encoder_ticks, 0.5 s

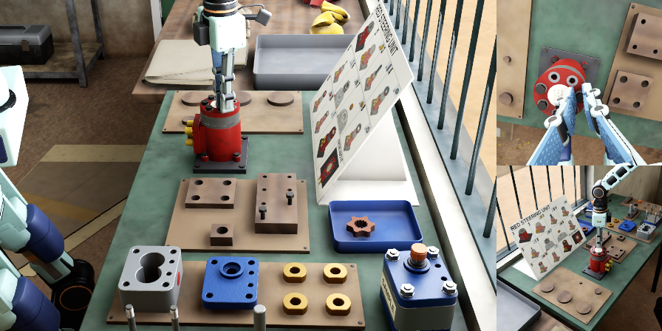R joints -2 27 0 109 0 44 -10, 491 22 969, 0 0 -100, 21 -98 0, 12. Torso joints 400. Base. Camera 314 -1095 1527, 16 83 -53, 98 -21 -2
2021,2360,2050,3288,2050,2547,1935,12,400,0,0,2048

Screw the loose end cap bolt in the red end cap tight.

1868,2367,1851,3296,2185,2552,2594,8,400,0,0,2048
